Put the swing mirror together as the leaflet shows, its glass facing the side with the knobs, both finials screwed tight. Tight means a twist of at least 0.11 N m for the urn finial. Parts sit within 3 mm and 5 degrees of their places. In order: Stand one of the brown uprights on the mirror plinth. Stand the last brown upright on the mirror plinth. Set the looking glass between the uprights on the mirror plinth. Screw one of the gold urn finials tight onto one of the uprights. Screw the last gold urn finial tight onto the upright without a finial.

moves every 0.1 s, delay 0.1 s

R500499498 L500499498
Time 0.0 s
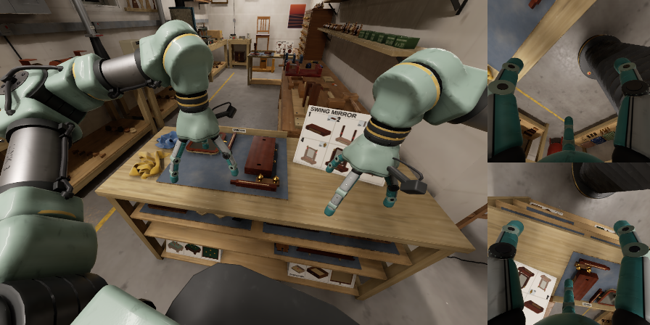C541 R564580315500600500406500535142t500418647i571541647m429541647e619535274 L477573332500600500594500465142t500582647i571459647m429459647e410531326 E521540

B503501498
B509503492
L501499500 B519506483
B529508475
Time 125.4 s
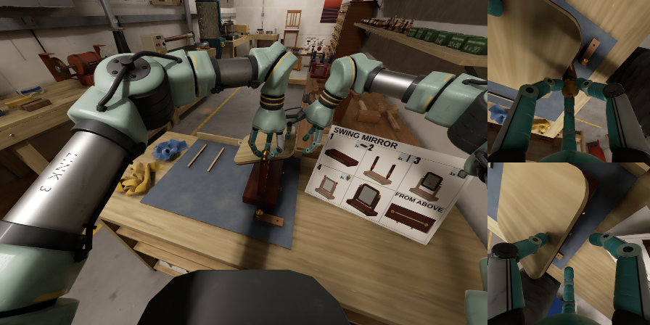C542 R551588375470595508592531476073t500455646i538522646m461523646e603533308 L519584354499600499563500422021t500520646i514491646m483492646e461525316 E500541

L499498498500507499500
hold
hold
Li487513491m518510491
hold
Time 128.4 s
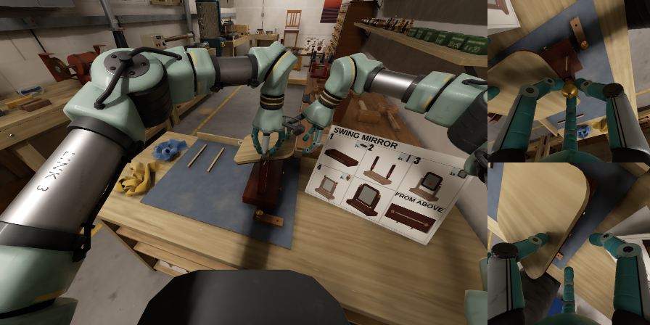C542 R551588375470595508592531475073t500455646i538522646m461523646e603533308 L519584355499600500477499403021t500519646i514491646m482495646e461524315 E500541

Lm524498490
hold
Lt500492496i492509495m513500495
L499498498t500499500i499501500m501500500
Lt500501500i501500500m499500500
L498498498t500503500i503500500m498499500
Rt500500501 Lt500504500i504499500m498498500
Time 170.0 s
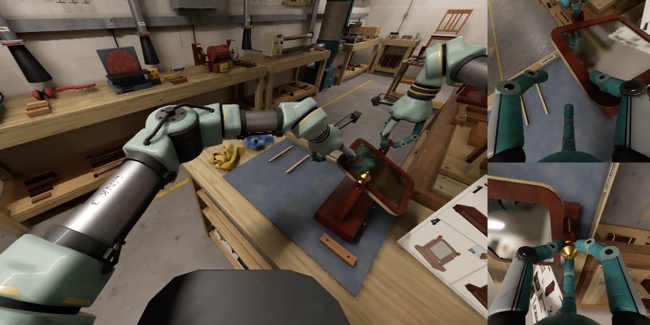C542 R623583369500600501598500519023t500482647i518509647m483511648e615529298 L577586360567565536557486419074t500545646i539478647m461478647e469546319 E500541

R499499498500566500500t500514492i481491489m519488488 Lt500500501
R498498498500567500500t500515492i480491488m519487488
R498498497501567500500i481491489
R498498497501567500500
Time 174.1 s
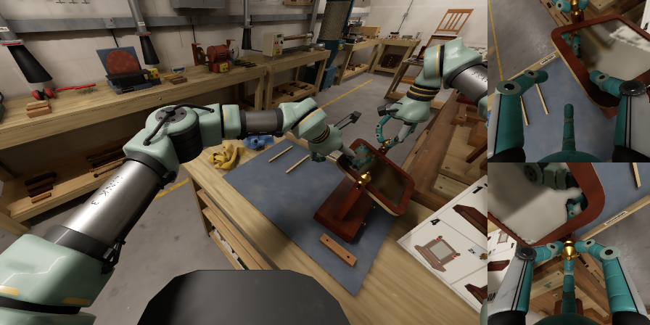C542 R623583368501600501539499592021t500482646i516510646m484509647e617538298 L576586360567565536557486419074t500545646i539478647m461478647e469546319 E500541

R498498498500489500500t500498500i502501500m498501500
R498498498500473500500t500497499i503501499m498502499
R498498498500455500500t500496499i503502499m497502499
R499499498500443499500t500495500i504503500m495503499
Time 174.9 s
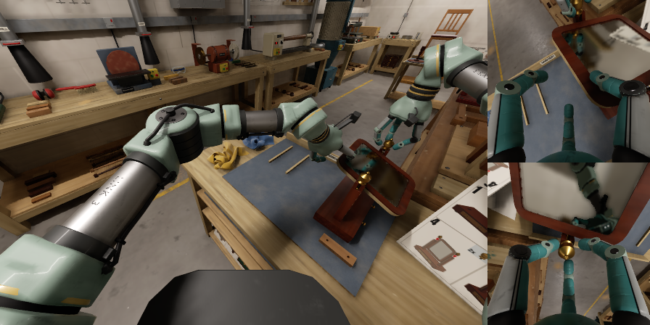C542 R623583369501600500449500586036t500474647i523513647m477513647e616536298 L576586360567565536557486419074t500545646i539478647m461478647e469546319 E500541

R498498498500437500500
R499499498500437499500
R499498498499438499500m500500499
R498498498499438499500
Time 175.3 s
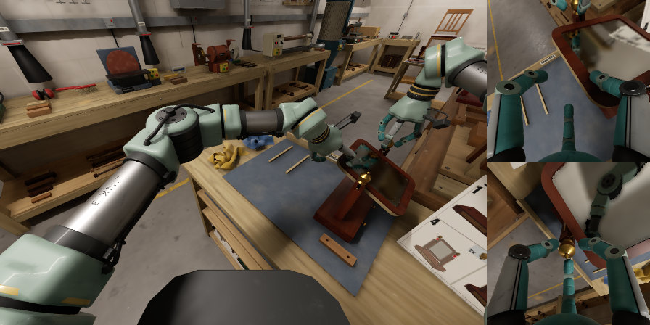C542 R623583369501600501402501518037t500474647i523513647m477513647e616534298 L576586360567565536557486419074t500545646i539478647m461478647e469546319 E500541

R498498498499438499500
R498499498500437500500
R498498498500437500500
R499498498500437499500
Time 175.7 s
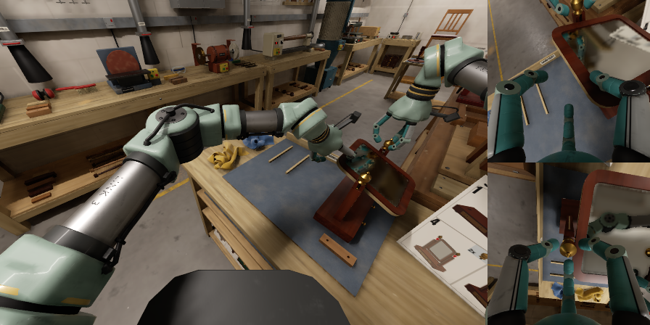C542 R623583369501600500411501454037t500474647i523513647m477513646e616533298 L577586360567565536557486419074t500545646i539478647m461478647e469546319 E500541

R499498498500438499500
R498499498499438499500
R498499498499438499500
R498498498499438499500
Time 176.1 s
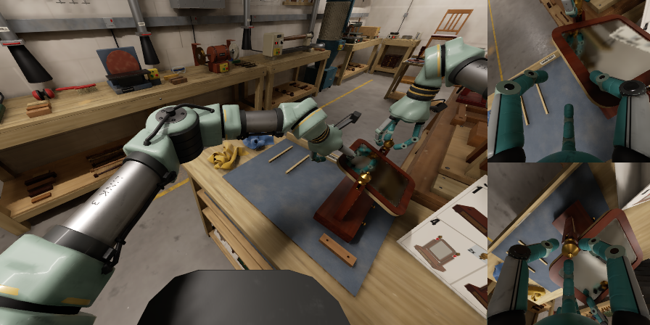C542 R623583369501600500476501403037t500474647i523513647m477513646e615532298 L576586360567565536557486419074t500545646i539478647m461478647e469546319 E500541

R498498498500441500500
R499498498500458500500
hold
hold
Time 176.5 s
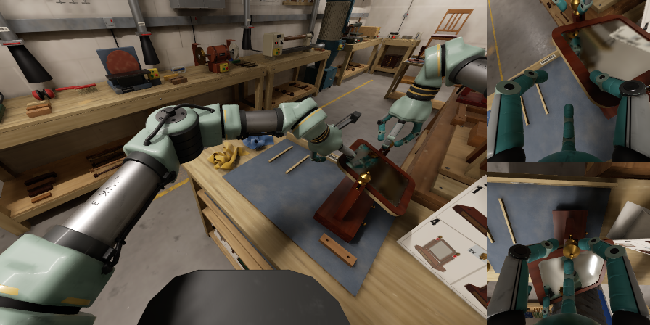C542 R623583369501600501528501404037t500474647i523513647m477513646e615531297 L576586360567565536557486419074t500545646i539478647m461478647e469546319 E500541

R498498498500499500500 Lt500500501
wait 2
R498499498500501500500t500504500i496498500m503499500
R499499498500503500500t500505500i495497500m504498500
R499499498500505500500t500505500 Lt500499499
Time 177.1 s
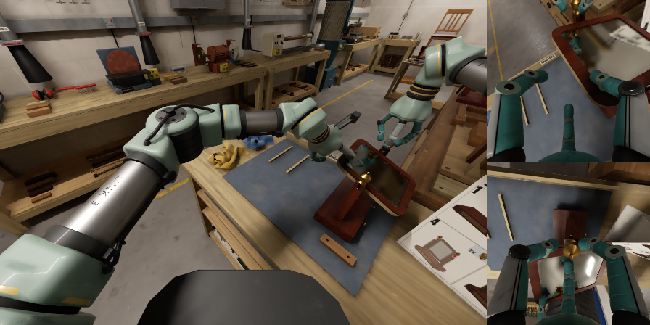C542 R623583369501600501530500405033t500476647i521512647m478513646e615531298 L576586360567565536557486419074t500545647i539478647m461478647e469546319 E500541

R499498498500509500500t500505500i500500499m504498500
R498498498501526500500t500505500i501501500m504498501
R498498497501545500500t500505500m504498500
R498499497501560500500t500505500m504497500
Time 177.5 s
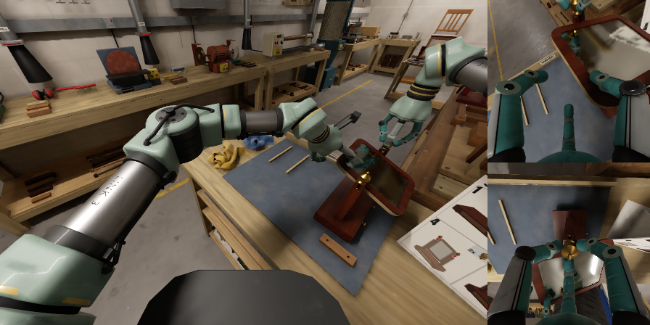C542 R623583369501600501512501401025t500482647i521512647m483510647e616531297 L576586360567565536557486419074t500545647i539478647m461478647e469546319 E500541

R498499497501565501500t500501500m505497500
R498499498501566501500t500501499i498499499m501499499
R498498498501566501500t500507497i489495496m507496496
R499499498500567500500t500513494i483491492m513492492
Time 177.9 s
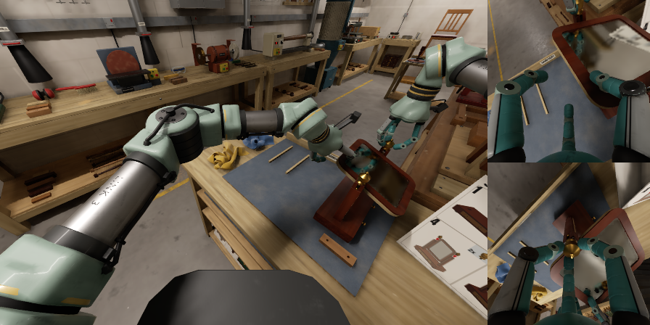C542 R623583369501600501447501415024t500483647i522512647m486509647e616532297 L577586360567565536557486419074t500545646i539478647m461478647e469546319 E500541

R498498498500563501500t500517492i478489489m517490490
R498498498500545500500i479488489m517490490
Rt500515492m516491490
Rt500514493i481489490m514492492
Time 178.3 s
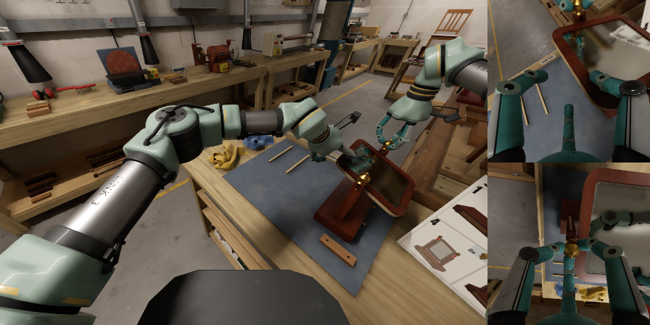C542 R623583369501600501404501472020t500485646i521512647m487507645e616533298 L576586360567565536557486419074t500545646i539478647m461478647e469546319 E500541

Rt500515492i479488489m516492490
hold
R497498497500501500500
R497498497501507500500m516492491
R498498497501513500500
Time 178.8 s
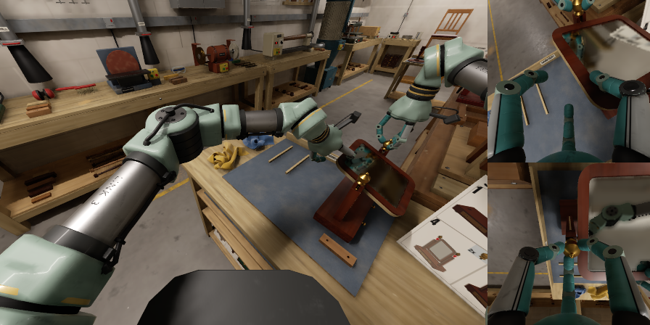C542 R623583368501600500402501479020t500485646i521512647m487507645e616533298 L576586360567565536557486419074t500545646i539478647m461478647e468546319 E500541

R498498498501518501500
R497498498500520501500
R497498498500520500500
R497498498500520500500
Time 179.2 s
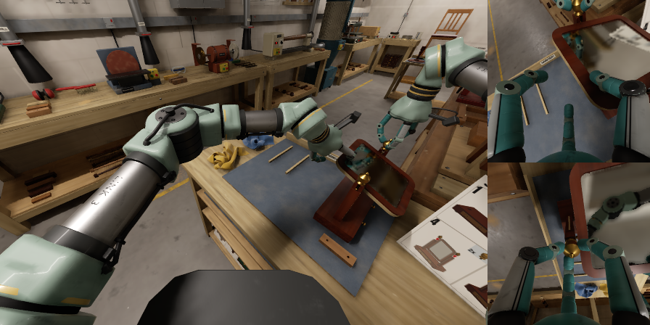C542 R623583369501600501400501497020t500485646i521512647m487507645e616534298 L576586360567565536557486419074t500545646i539478647m461478647e468546319 E500541

R497498497500520500500
R497498497501521500500
R497498497501521500500
R497498498501521501500
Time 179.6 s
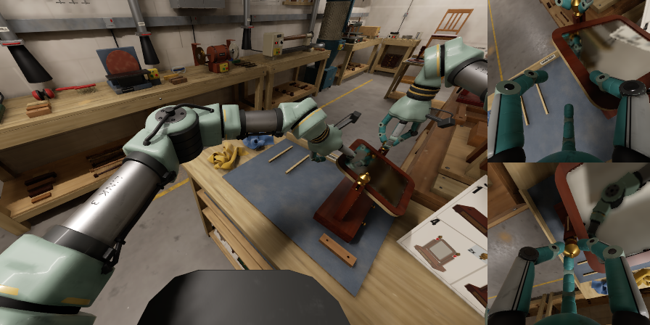C542 R623583368502600501403501525020t500485646i521512647m487507645e616534297 L576586360567565536557486419074t500545646i539478647m461478647e468546319 E500541

R496498498500520501500 Lt500500501
R496498498500520501500
R496498498500520500500
R497498498500521500500
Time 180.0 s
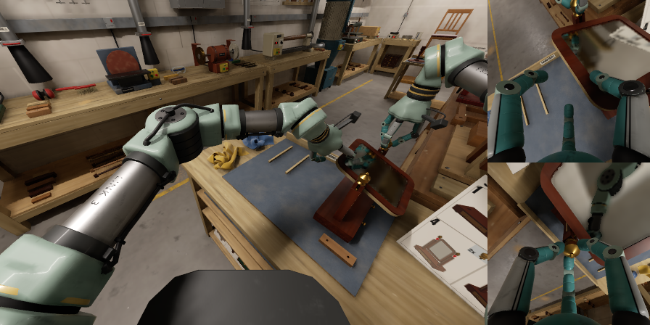C542 R623583369501600501411501545020t500485646i520512647m487507646e616534298 L576586360567565536557486419074t500545647i539478647m461478647e468546319 E500541

R497498497501521500500
R497498498501520500500 Lt500500499
R497498498501520500500i480487488m516493491
R496498498500520500500
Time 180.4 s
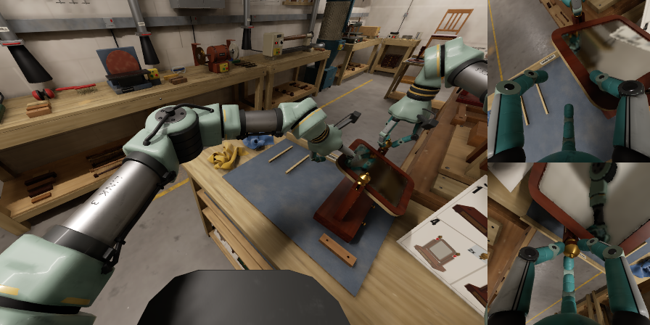C542 R623583368502600501425501566020t500485646i520512647m487507646e616535298 L576586360567565536557486419074t500545647i539478647m461478647e468546319 E500541

R496498498500520500500 Lt500499500
R496498498500520501500 Lt500499500
R497498498501520501500
R497498499501521501500
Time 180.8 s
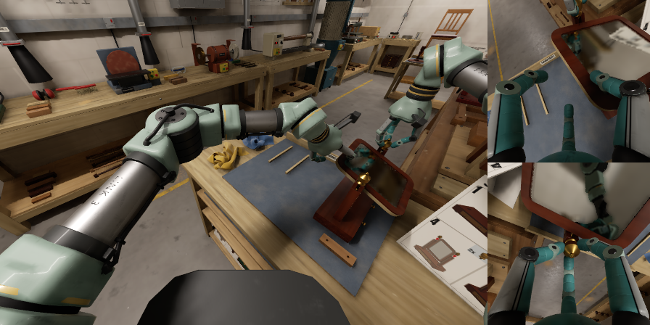C542 R623583368502600500443501582020t500485646i521511647m487507645e616535298 L576586360567565536557486419074t500545647i539478647m461478647e468546319 E500541

R497498499501521500500
R496498499500519500500
R496498499500513500500
Ri477490488m513492492
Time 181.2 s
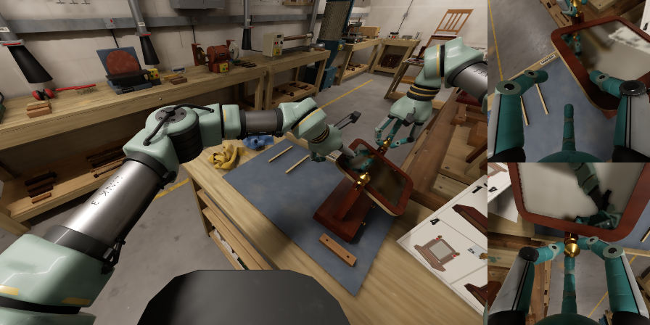C542 R623583368502600501465500594020t500485646i522510647m489509645e616536298 L576586360567565536557486419074t500545646i539478647m461478647e468546319 E500541

hold
hold
R497498498501507500500
R497498498501515500500i476491488m513490492
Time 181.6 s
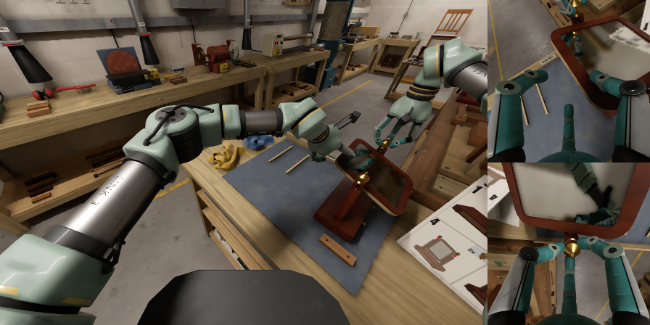C542 R623583369502600500471500596020t500485646i522510647m489509645e616536298 L576586360567565536557486419074t500545646i539478647m461478647e468546319 E500541

R497498498501520500500
R496498499500521500500
R496498499500521500500
R496498500501521500500
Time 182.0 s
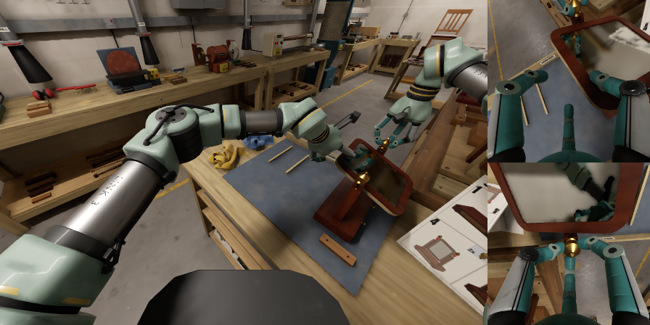C542 R623583368502600500493500600020t500485646i523510647m489509645e616536299 L576586360567565536557486419074t500545646i539478647m461478647e468546319 E500541

R497498499501522500500i475492488m512489492
R498498499501522500500
R498498499501522500500t501515493i473494488m510487493
R498498499501521500500
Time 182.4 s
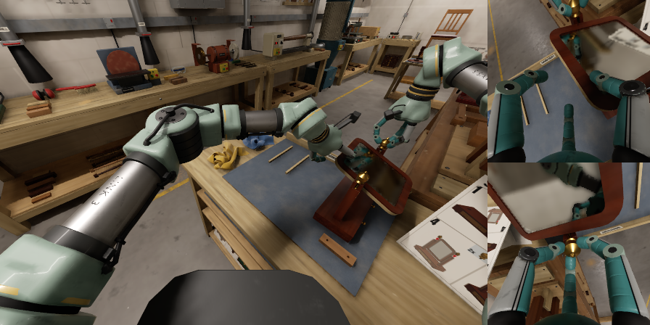C542 R623583368502600500516499599020t500486646i523509647m489509645e616537298 L576586360567565536557486419074t500545646i539478647m461478647e469546319 E500541

R498498499501521500500t501513493i473496488m512489492
R498498499501520500500
R498498499500515500500t501512494i471498488
Rt501511494i470500487
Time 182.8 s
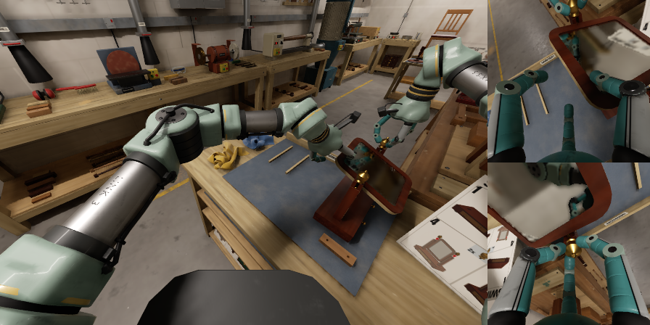C542 R623583368502600501539499592019t500488645i524507647m488509646e617538298 L576586360567565536557486419074t500545646i539478647m461478647e469546319 E500541

R498498500t501509495m515494492
hold
Rt501508496m520494490
R498498498
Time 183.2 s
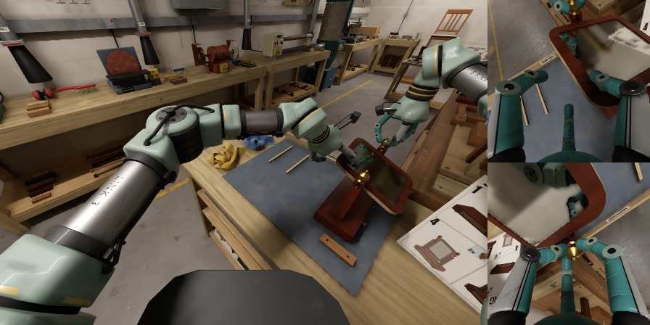C542 R623583368502600500546499589017t500490644i520510646m484505646e616538299 L576586360567565536557486419074t500545647i539478647m461478647e469546319 E500541

Rt501508496m519495491
Rt501507497m519496491
Rt501507497
Rt501506497
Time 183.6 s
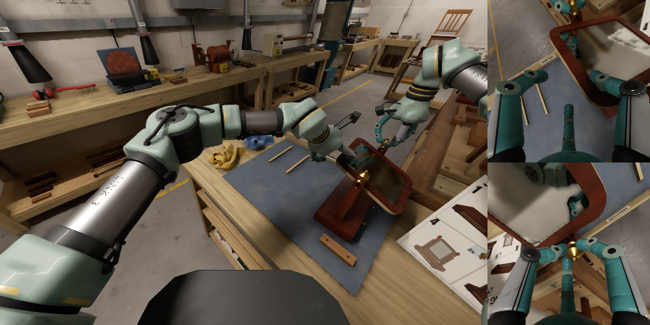C542 R623583368502600500546499589017t500490644i520510646m484506646e617538299 L576586360567565536557486419074t500545647i539478647m461478647e469546319 E500541

Rt501504498i484495493m513496494 Lt500499501
R499498500501499500500t500501500i496499499m503499499
R499498501501497500500t500499500i501501500m499500500
R498498501501493500500t500498500i502502500m499501500 Lt500499500
R498498500500485500500t500497500i503503500m498502500
R498498499500469500500t500493500i504503500m497504500 Lt500499499
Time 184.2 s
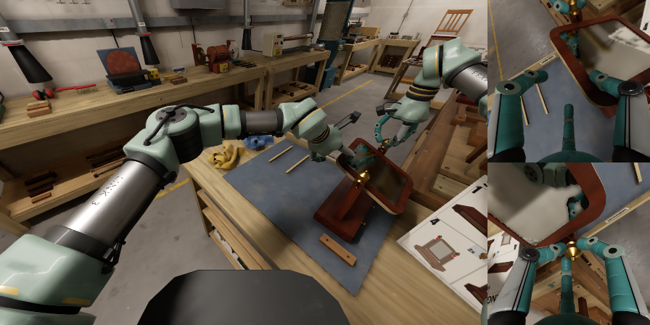C542 R623583369502600500540499592024t500486645i522511646m480506647e617538299 L576586360567565536557486419074t500545647i539478647m461478647e469546319 E500541

R498498499499454500500t500487500i504503500m495507500
R498498499499445500500t500488501i501502500m496508500
R499498498499443500500t500493501i498500500m498505500
R499498498499442500500t500498501m500501500
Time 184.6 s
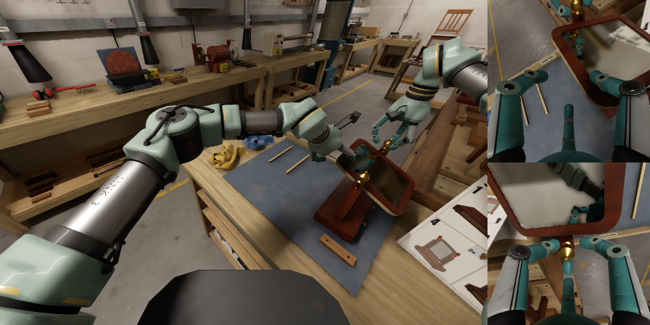C542 R622583369501600500490500600039t500474646i525514646m476513647e616536298 L576586360567565536557486419074t500545647i539478647m461478647e469546319 E500541

R499498497499442500500
R499499498499442500500
R499498498499442500500
R498498498499442500500 Lt500500499
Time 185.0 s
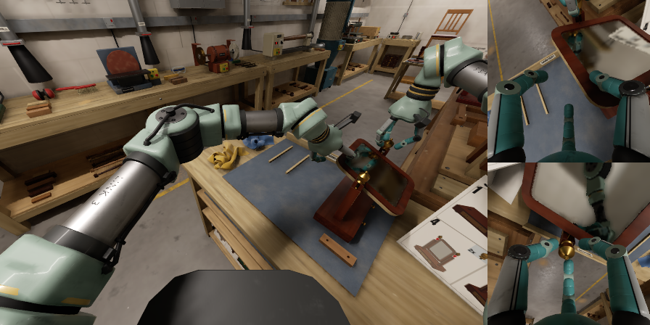C542 R623583369501600500428501570037t500473647i523513646m477513647e616535298 L576586360567565536557486419074t500545647i539478647m461478647e469546319 E500541

R498498498499442500500
R498499498499442500500
R498499498499447500500 Lt500500501
R498498498500465500500
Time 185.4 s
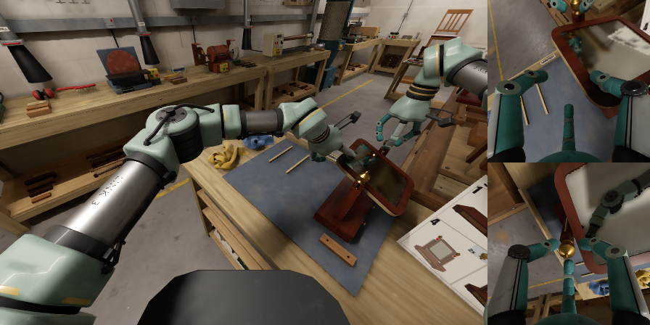C542 R623583369501600499400501499037t500473647i523513646m477513647e615533299 L576586360567565536557486419074t500546646i539478647m461478647e469546319 E500541

R498498498500483500500 Lt500499501
hold
hold
hold
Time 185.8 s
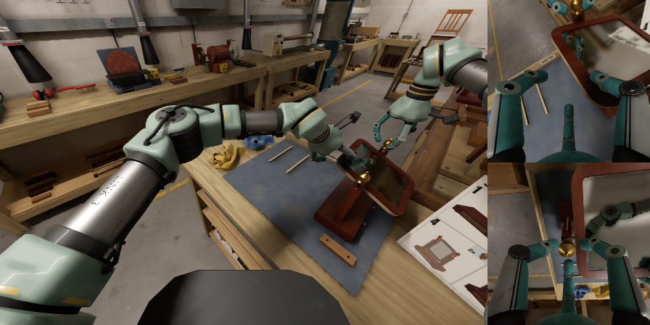C542 R623583369501600499401501485037t500473647i523513646m477513647e615533299 L576586360567565536557486419074t500545647i539478647m461478647e469546319 E500541

hold
hold
R499499498
R499500498 Lt500499499
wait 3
R499498498500501500500t500502500i499500500m502499500
R499498498500503500500t500505500i496498500m505498500
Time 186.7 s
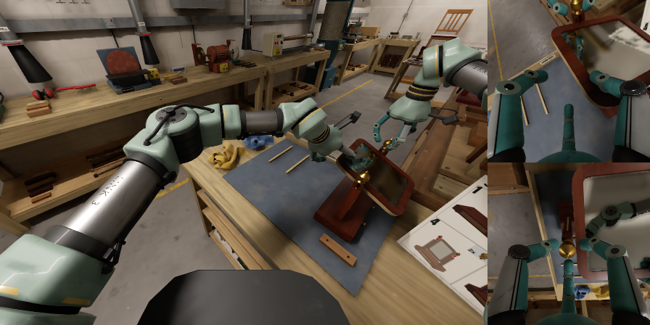C542 R623584369501600499401501485037t500473647i523513646m477513647e615533299 L576586360567565536557486419074t500545646i539478647m461478647e469546319 E500541

R498498498500504500500t500505500
R498499497501506499500t500505500i496498500m505498500 Lt500499501
R498499497501506499500t500505500i496498500m504497500
R499498497500506500500t500500499i496498500m504497500
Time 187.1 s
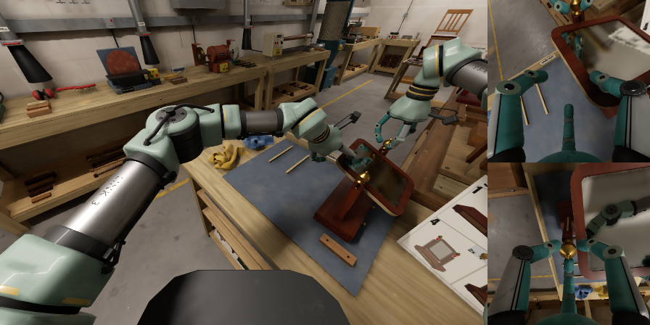C542 R623584369501600499401501489028t500478647i519511646m481511647e615533299 L577586360567565536557486419074t500545646i539478647m461478647e469546319 E500541

R498498498500504500500t500499500i496498500m505497500
Ri496497500m500500499
Rt500508497i494497497m507496496 Lt500500499
Rt500514494i488493493m513493492
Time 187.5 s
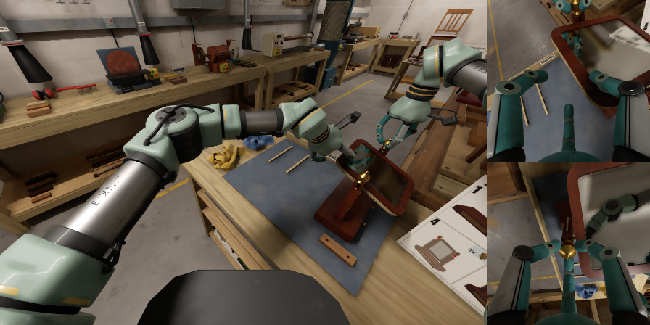C542 R623584368501600499400501495024t500478647i516509647m484509647e615533298 L576586360567565536557486419074t500545647i539478647m461478647e469546319 E500541

Ri488493493m514492493
hold
Rt500511496
R498498498500501500500
R498498498500507500500m512492493 Lt500499501
R498498498500514500500
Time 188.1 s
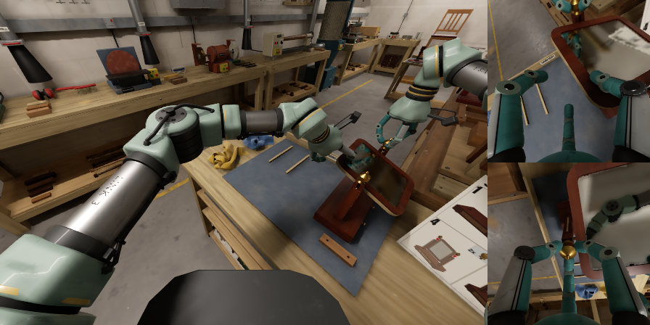C542 R623584369501600499400501495021t500480646i515509646m485509646e615533298 L576586360567565536557486419074t500545646i539478647m461478647e469546319 E500541

R498498498500519500500
R498498498501520500500
R498498498501521500500t500513494i485493492m512489493
R498498497501520500500t500514493i481493490m512487492
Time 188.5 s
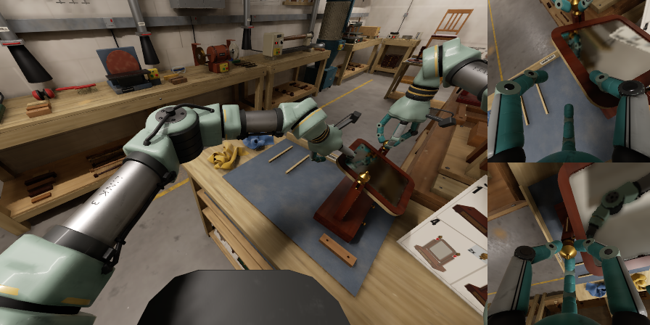C542 R623584369501600499401501516021t500480647i518507646m487511646e615534298 L576586360567565536557486419074t500545647i539478647m461478647e469546319 E500541

R498498497500516500500t500516493i478493489m513485491
R498498498500500500500i477495488m511484491 Lt500500499
R498498498i476496489m509483492
Ri476497489
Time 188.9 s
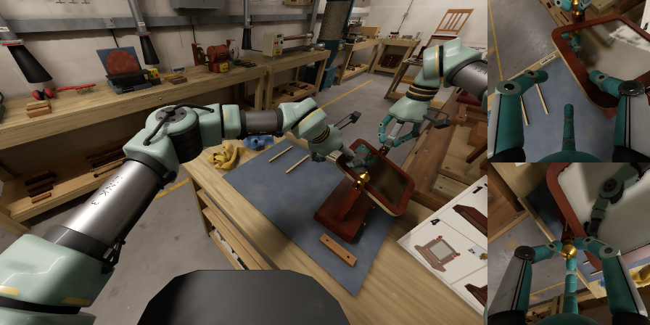C542 R623584369501600499404501528021t500480646i519506646m489511645e615534298 L576586360567565536557486419074t500545647i539478647m461478647e468546319 E500541

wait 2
Rt501515493i478495489m511484491 Lt500499500
Rt500507497i489498496m506493497
Rt500499500i500500501m500500501
Rt500498500i501501500m499501500
Rt500497500i502502500m497501500
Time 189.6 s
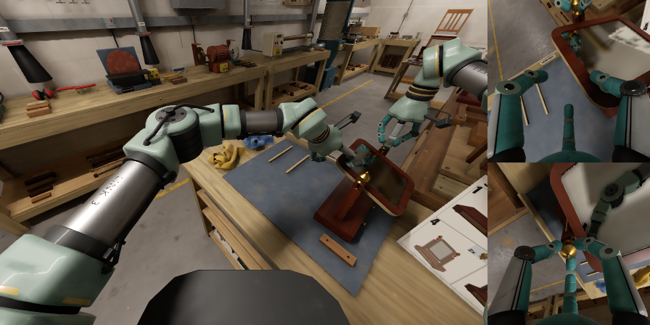C542 R623584369501600500403501525023t500480647i519506647m488512646e615534299 L576586360567565536557486419074t500545646i539478647m461478647e469546319 E500541

Rt500497499i503502499m496501499
Rt500492500i506506500m489504500 Lt500498501
Ri506506500m489503500
Ri504506500
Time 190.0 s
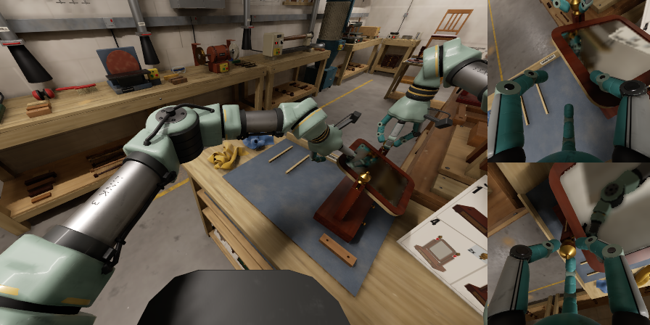C542 R623584369501600500403501525036t500472647i524510647m481514646e615534299 L576586360567565536557486419074t500545647i539478647m461478647e469546319 E500541

Lt500499500
Rm498500500
R498495498i500501500 L499498498t500500499
R498490498 L499497497
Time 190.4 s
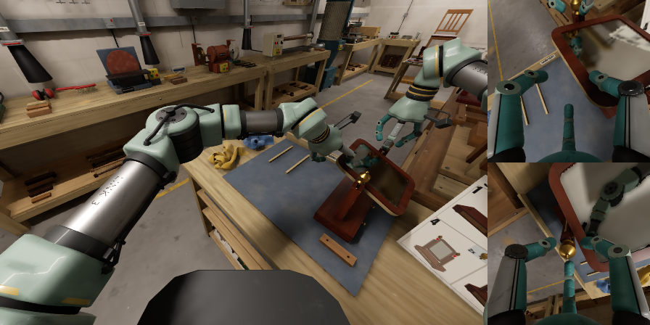C542 R623584369501600500403501525045t500470647i526515647m474515646e615534299 L577586360567565536557486419073t500544647i539478647m461478647e469546319 E500541

R498481497 L501495496
R498471495 L503492494
R497460491 L505488492
R496453487 L507486489
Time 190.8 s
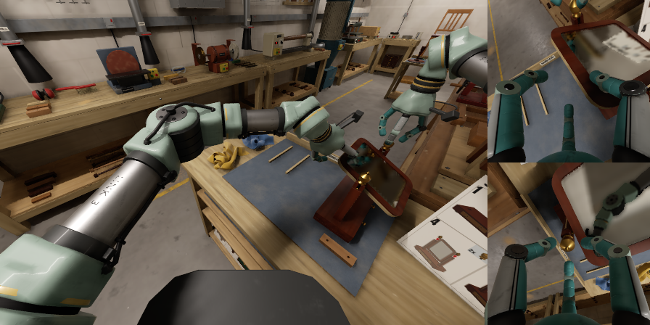C542 R623575368501600500403501525045t500470647i526515647m474515646e613529298 L578584359567565536557486419074t500545646i539478647m461478647e470545318 E500541

R495451482 L509485487
R494454478 L510486486
R494463474 L511487486
R495473473 L511490486
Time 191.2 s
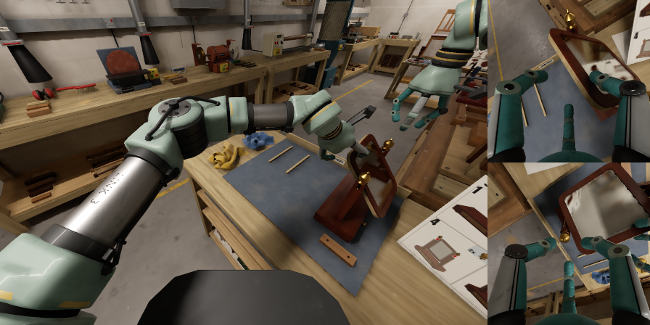C542 R622560362501600500403501525045t500470647i526515647m474515646e614520294 L582580355567565536557486419074t500545646i539478647m461478647e473541317 E500541

R495484472 L511492486
R495492471 L511494486
R494496471 L510495486t500500501
R494497471 L509496487
